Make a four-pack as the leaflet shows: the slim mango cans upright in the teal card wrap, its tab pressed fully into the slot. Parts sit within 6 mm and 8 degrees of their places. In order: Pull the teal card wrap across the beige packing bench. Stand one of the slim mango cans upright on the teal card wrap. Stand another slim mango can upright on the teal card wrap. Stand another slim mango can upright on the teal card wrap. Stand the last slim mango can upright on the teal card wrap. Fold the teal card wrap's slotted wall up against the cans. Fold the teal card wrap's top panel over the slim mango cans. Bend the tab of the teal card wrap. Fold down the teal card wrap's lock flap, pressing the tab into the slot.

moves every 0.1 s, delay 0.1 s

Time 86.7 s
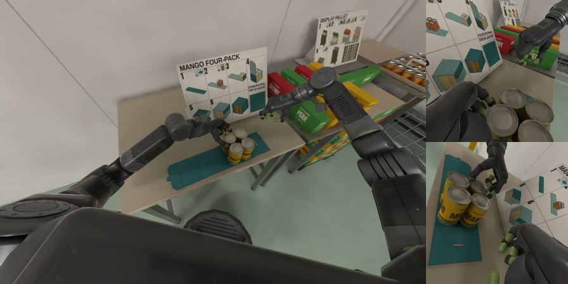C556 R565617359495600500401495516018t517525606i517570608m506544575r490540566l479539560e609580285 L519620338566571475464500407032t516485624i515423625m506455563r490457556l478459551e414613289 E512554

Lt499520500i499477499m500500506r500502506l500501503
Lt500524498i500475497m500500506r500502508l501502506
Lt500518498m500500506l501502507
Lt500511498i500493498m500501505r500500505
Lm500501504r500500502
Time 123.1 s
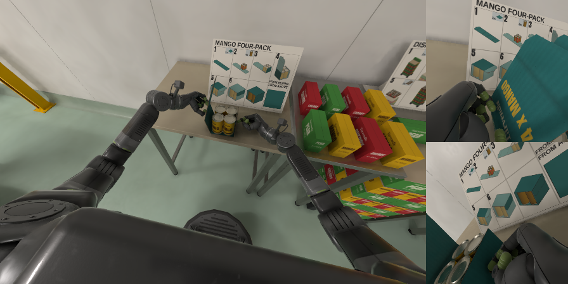C556 R535626368405521521522500598000t521544580i518541621m506544574r490540566l478539560e595617259 L499614376574566487483500401018t517476606i517430608m506457574r490460566l478461559e415608295 E512554

Ri500499500 L530493492503503517500
L525498494503501516500t500499500
Ri500498499 L520504495503500514500
L517507496503500511500
L515509496502501509500
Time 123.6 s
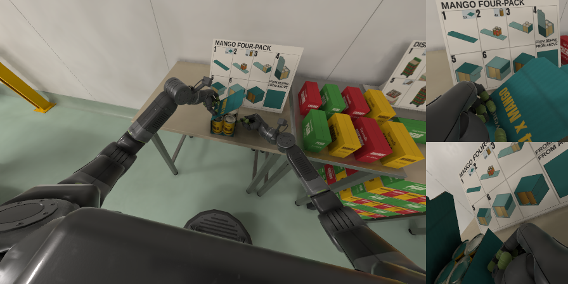C556 R535626368405521521522500598000t521544580i519540621m506544574r490540566l478539560e595617259 L510613373554583489480500402017t517476606i517431607m506457574r490460566l478461559e424604305 E512554

L512510496502500507500i500500501
L512509496501500505500
L510509496501500503500
L507505498
Lt500501500
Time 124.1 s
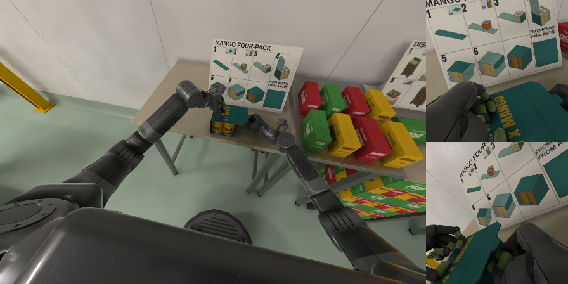C556 R534626368404521521522500598000t521544580i519539620m506544574r490540566l478539560e595617259 L515618372546588490479500402016t517475606i517431608m506457574r490460566l478461559e429604307 E512554

hold
hold
L504500498500503501500t500501501
L508500497500506500500i499499500
L512500496500509500500t499501501i499498500
L512500497500509500500
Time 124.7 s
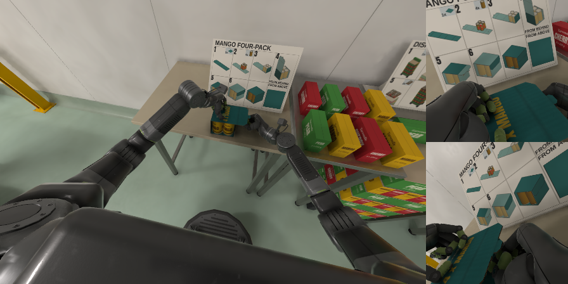C556 R535626368405521521522500598000t521544580i519539620m506544574r490540566l478539560e595617259 L518618372546588488475500403017t517476606i517431608m506457574r490460566l478461559e431604308 E512554

L513500496500510500500
L512501497500509500500i500501500
L508503497i500501500
L503506498t500500501
L500506498500501500500
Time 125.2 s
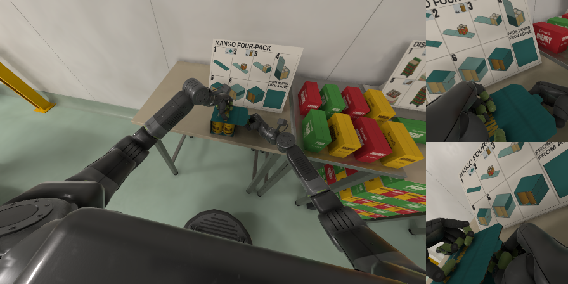C556 R535626368405521521522500598000t521544580i519539620m506544574r490540566l478539560e595617259 L522618371543588483463500407017t516476606i517430608m506457574r490460566l478461559e434602311 E512554

R502499499i500499500
R512500497499500498500
R523500494499500496500i500500501 Lt500501502
R531498493498500491500i499507503
R530495493497499486500i499507503
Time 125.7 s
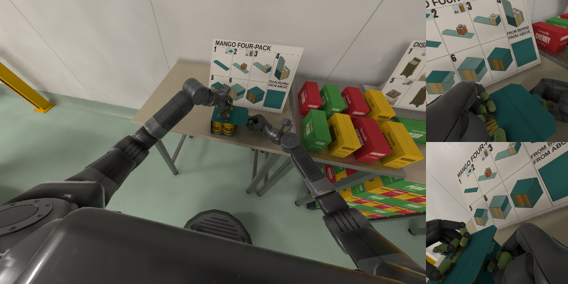C556 R540627367405524521522500598000t521544580i519541622m506544574r490540566l478539560e597616258 L523618371543588482462500408017t517476606i517430607m506457574r490460566l478461559e434602311 E512554

R528492494496499482500i499506502 L500506499t500501503i500500501
R525491494496499480500
R519490495496500479500
R513489497496500478500i500499500
R505488499495500479500
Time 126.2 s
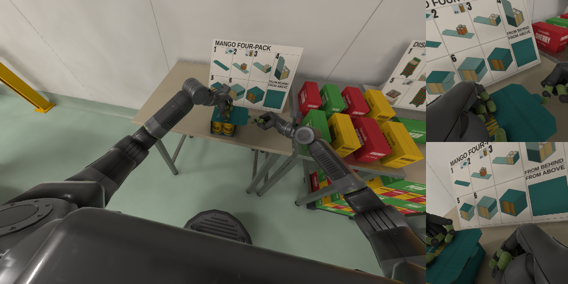C556 R551624364417552518521500598000t521544580i517548624m506544574r490540566l478539560e612606258 L522618371543588482462500408017t517476607i517431608m506457574r490460566l478461559e434602311 E512554

R501487501495500479500i499500500 Lt499501502
R497485502495500479500i500501500
R496485502496500478500
R495486502496500479500
R495486501496500479500
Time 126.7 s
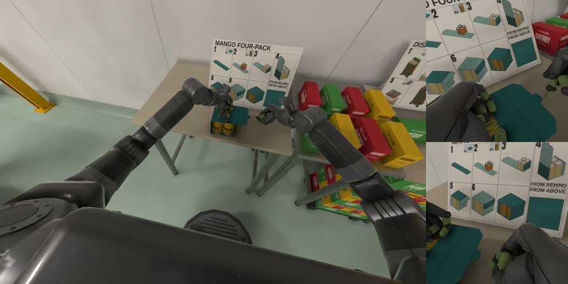C556 R552619365442580513521500598000t521544580i518546624m506544574r490540566l478539560e614597267 L522618371543588482462500408017t518476607i517431608m506457574r490460566l478461559e434602311 E512554

R495486501495500479500i500502501 Li499499500
R494486501495500480500e492480527
R496491501497500486500 Lt498501501
Ri499501500
hold
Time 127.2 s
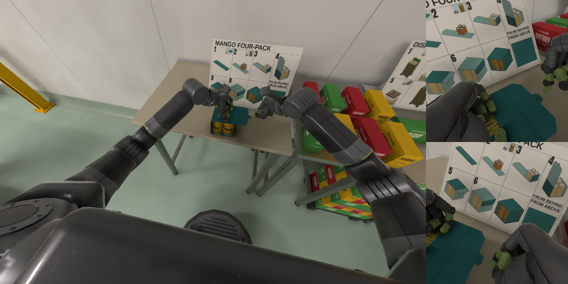C556 R551615365464593508521500598000t521544580i518548625m506544574r490540566l478539560e611590276 L523618371543588482462500408017t518476606i517431607m506457574r490460566l478461559e434602311 E512554

hold
R500499500
hold
hold
Lt497501502
hold
Li499499501
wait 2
R495499501
R490499503500500499500
R488500503
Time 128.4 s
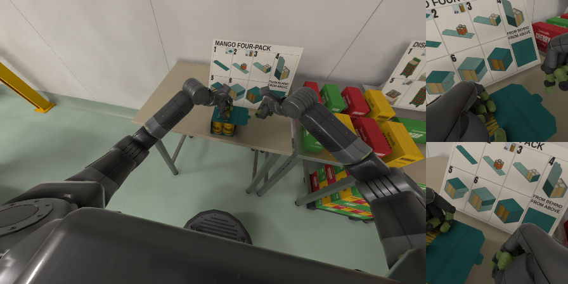C556 R550615365464593508521500598000t521544580i518546624m506544574r490540566l478539560e610590278 L522618371543588482462500407017t517476606i517430608m506457574r490460566l478461559e434602311 E512554

R491501502
R494503501
R495504501
R495505501500500503500
R496505500501500506500
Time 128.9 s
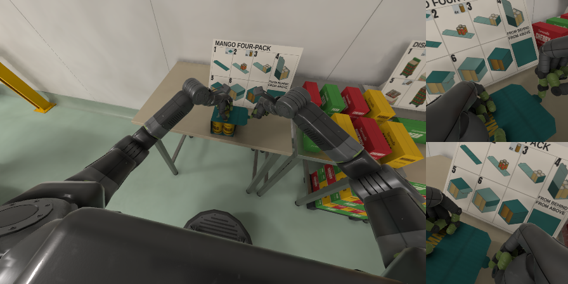C556 R547616366465593508521500598000t521544580i518546624m506544574r490540566l478539560e608591279 L522618371543588482462500407017t516476606i517430608m506457574r490460566l478461559e434602311 E512554

R496505500502500510500
R497505500504500514500
R498504500504500518500i499503501 Lt499501502
R500505499504500519500 Lt499501502
R501503499503500514500i499504501
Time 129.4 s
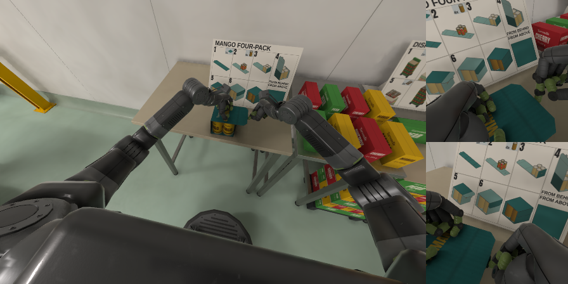C556 R546618366450586511521500598000t521544580i517546624m506544574r490540566l478539560e609595274 L523618371543588482462500408017t516476606i517430608m506457574r490460566l478461559e434602311 E512554

hold
Lt500501502
Ri499505501 Li500501500
hold
hold
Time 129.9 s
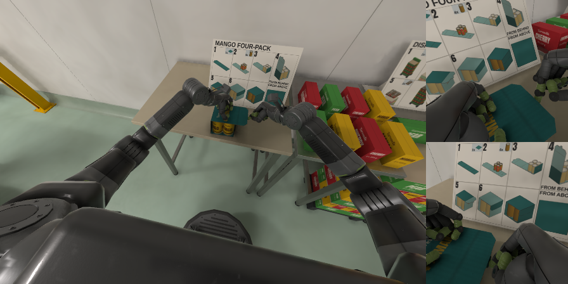C556 R546619366440579513521500598000t521544580i517547624m506544574r490540566l478539560e610598270 L522618371543588482462500408017t517476607i517430608m506457574r490460566l478461559e434602311 E512554

hold
R500500500502500508500i499506502 Lt499501501i500500499
R500502500503499516500
R501503500504500521500
R501502500505500522500i500502500
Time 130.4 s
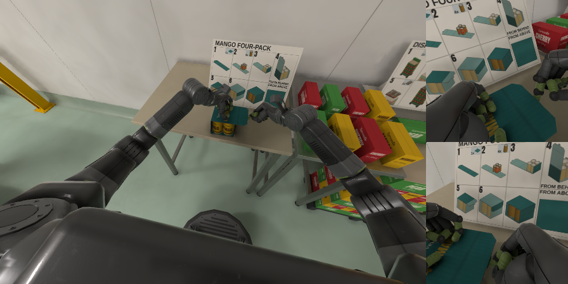C556 R545619366433573514521500598000t521544580i517550625m506544574r490540566l478539560e611600268 L522618371543588482462500408017t517476606i517431607m506457574r490460566l478461559e434602311 E512554

R500502500505500522500 Li500500501
R499503500505500522500i500502500
R498503500505500522500i500501500
R497503500505500523500i500499500
R496501500505500523500
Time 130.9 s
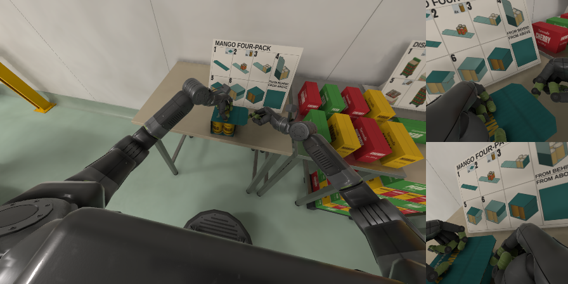C556 R545619367412544518521500598000t521544580i517552625m506544574r490540566l478539560e610606261 L522618371543588482462500408017t517476606i517431607m506457574r490460566l478461559e434602311 E512554

R496500500504500522500
R496498500504500520500i500498500 Lt498500502
R496497500504500517500 Li500499500
R496495500503500512500 Li500499501
R497494500502500508500i500498499
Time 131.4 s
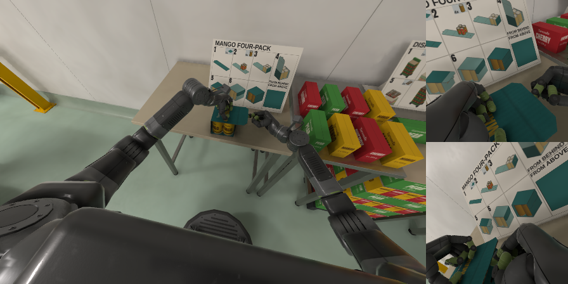C556 R543618367403512521521500598000t521544580i517551625m506544574r490540566l478539560e598616257 L522618371543588482462500407017t517476606i517431607m506457574r490460566l478461559e434602311 E512554

R499494501i500497499
R499497500
Ri500499500
Ri501497499
Li499499501
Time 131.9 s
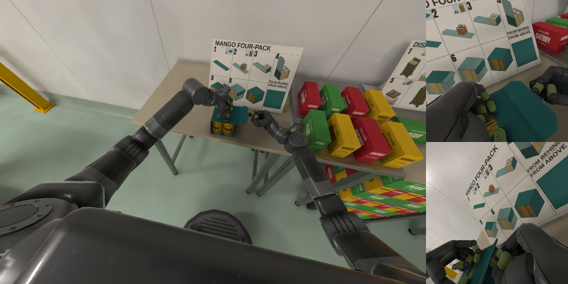C556 R542617367402504521521500598000t521544580i517550625m506544574r490540566l478539560e595618256 L522618371543588482462500407017t517476606i517431608m506457574r490460566l478461559e434602311 E512554

Ri501496499
Li499499500
hold
Ri500496499
hold
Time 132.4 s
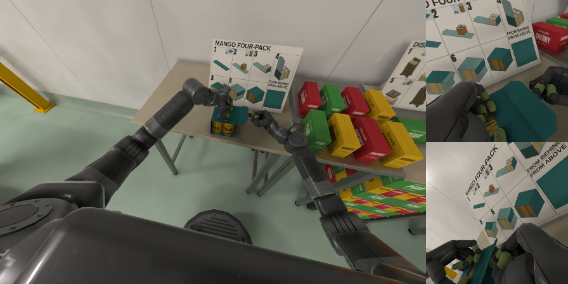C556 R542617367402504521521500598000t521544580i517547624m506544574r490540566l478539560e595618256 L522618371543588482462500408017t517476606i517430608m506457574r490460566l478461559e434602311 E512554

hold
Ri500498499
hold
Ri500497499
Ri500496499
Lt497501502
Ri500499499
hold
Ri500498499
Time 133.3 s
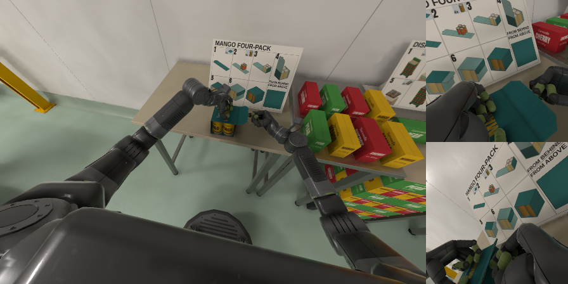C556 R542617367402505521521500598000t521544580i517546624m506544574r490540566l478539560e595618256 L522618371543588482462500408017t517476606i517430608m506457574r490460566l478461559e434602311 E512554

Ri500499500 Lt498501501
hold
R501502499500500498500i500498499
R504507499499500494500
R508510498497500488500i500500499
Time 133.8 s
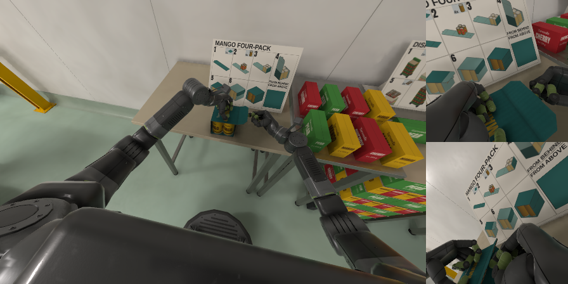C556 R543617367402505521521500598000t521544580i517547624m506544574r490540566l478539560e595618256 L522618371543588482462500407017t517476606i517430607m506457574r490460566l478461559e434602311 E512554

R512507497496500484500
R515501497496500481500i500501501e540472503
R515494497496500480500i500502502e541466506
R512485498496500479500i500501501e539461510 Li499500501
R506476498495500479500e531460513
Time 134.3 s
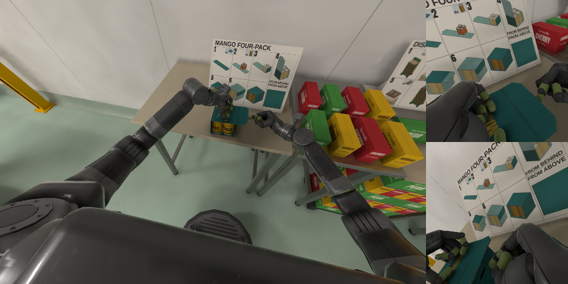C556 R548620366407530520521500598000t521544580i517548624m506544574r490540566l478539560e608609258 L522618371543588482462500407017t517476606i517430607m506457574r490460566l478461559e434602311 E512554

R502476499496500484500e520470512
R501485500498501491500e510483507
R500496500499500497500e503495502
hold
hold
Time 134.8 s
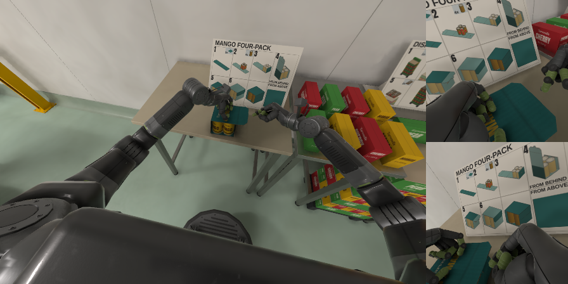C556 R550613365415550518521500598000t521544580i517548625m506544574r490540566l478539560e617597261 L522618371543588482462500407017t517476606i517430608m506457574r490460566l478461559e434602311 E512554

R490496502500500498500
R481494503499500496500
R477498504499500495500
R482505504499500495500
R490515502
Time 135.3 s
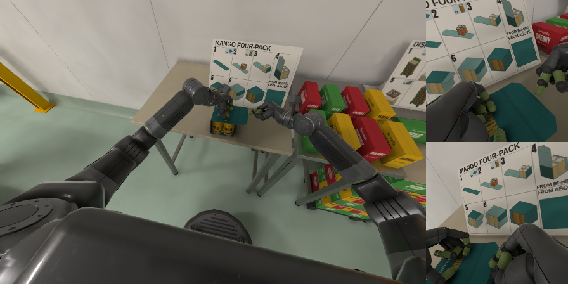C556 R544613367418554518521500598000t521544580i517548625m506544574r490540566l478539560e614598265 L523618371543588482462500407017t517476606i517431608m506457574r490460566l478461559e434602311 E512554

R496519501
R496523500
R493522501
R490519501500500501500
R490514501501500502500i499501500
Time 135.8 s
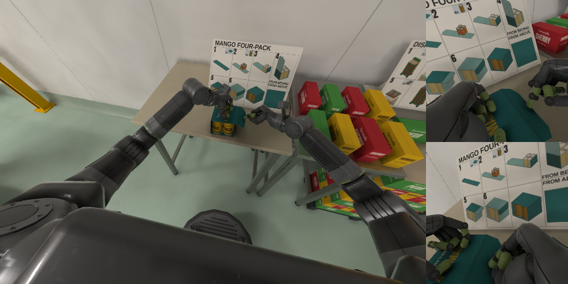C556 R541621367419555517521500598000t521544580i518547624m506544574r490540566l478539560e611601266 L522618371543588482462500407017t517476606i517430608m506457574r490460566l478461559e434602311 E512554

R490510501500500502500 Lt498500501
R491507501500500502500
R493504502i499503501
R493503501 Lt499500501
R493501502
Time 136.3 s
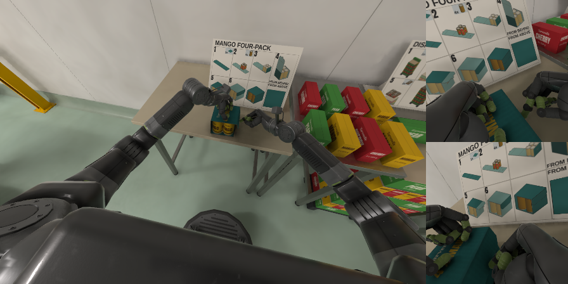C556 R537625368417553517521500598000t521544580i517546624m506544574r490540566l478539560e608604266 L522618371543588482462500407017t517476606i517430608m506457574r490460566l478461559e434602311 E512554

R493501501i499503501
R494501502
R494500501
hold
R494500500i499504501
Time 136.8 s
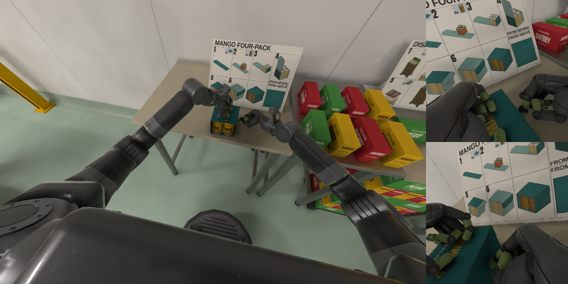C556 R535626369417553518521500598000t521544580i517547624m506544574r490540566l478539560e606605267 L522618371543588483462500407017t517476606i517430608m506457574r490460566l478461559e434602311 E512554

hold
hold
R504496498500500500500 L498497499499499499500
R514491495500500499500i499505502 L496488499499497498500
R527482493500500496500i499505502 L491478501499496496500
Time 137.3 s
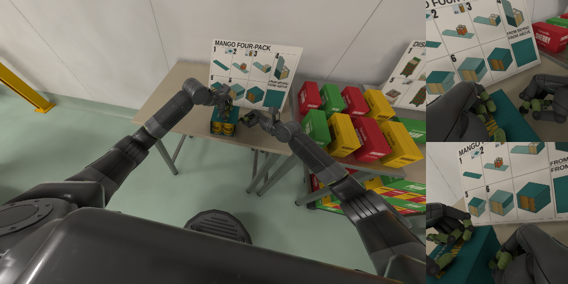C556 R535626368417553518521500598000t521544580i517547624m506544574r490540566l478539560e606605267 L522618371543588482462500407017t516475606i517430608m506457574r490460566l478461559e433602311 E512554

R536474491499500493500i500501500 L484471502499495495500t501500500i500500499
R541466490498500491500i500498499e531470493 L472469504499494495500
R541465490498500490500 L462468506499492495500
R528475493 L453467509498491495500
R512488496499499496500i500502501 L453469509498491495500
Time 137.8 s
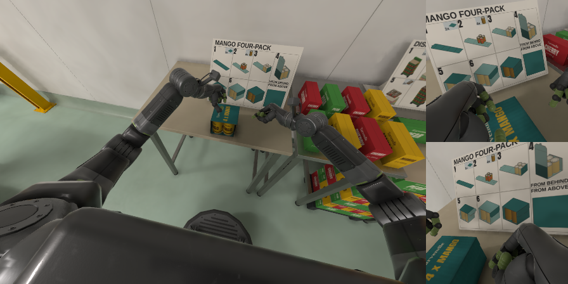C556 R551615365423562517522500598000t521544580i517546624m506544574r490540566l478539560e618595262 L513606372551585485471501404017t517476607i517430608m506457574r490460566l478461559e427600310 E512554

L467478507499494496500
L485490502
hold
hold
hold
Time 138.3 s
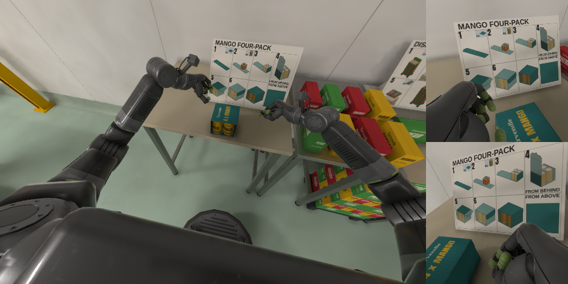C556 R555612364425565516521500598000t521544580i518548625m506544574r490540566l478539560e621592262 L501597375556582488479500402017t517476607i517430607m506457574r490460566l478461559e420598309 E512554

L500499499
hold
hold
hold
hold
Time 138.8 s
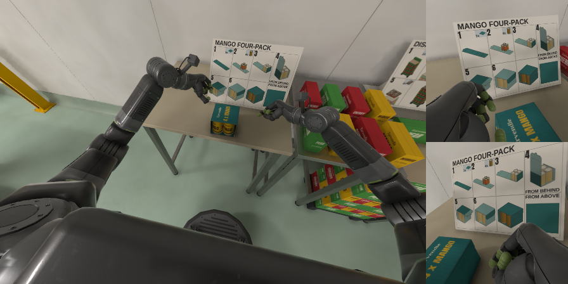C556 R555612364425565516521500598000t521544580i518548625m506544574r490540566l478539560e621592262 L501597375556582488479500402017t517476607i517430607m506457574r490460566l478461559e420598309 E512554

hold
hold
hold
hold
hold
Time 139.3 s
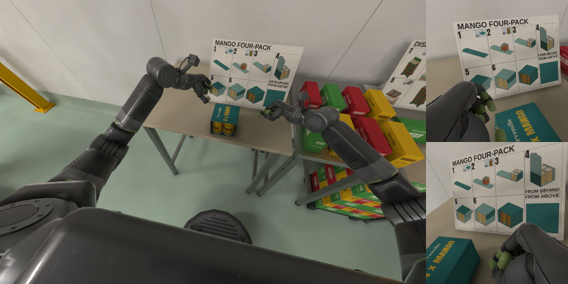C556 R555612364425565516521500598000t521544580i518548625m506544574r490540566l478539560e621592262 L501597375556582488479500402017t517476607i517430607m506457574r490460566l478461559e420598309 E512554

done
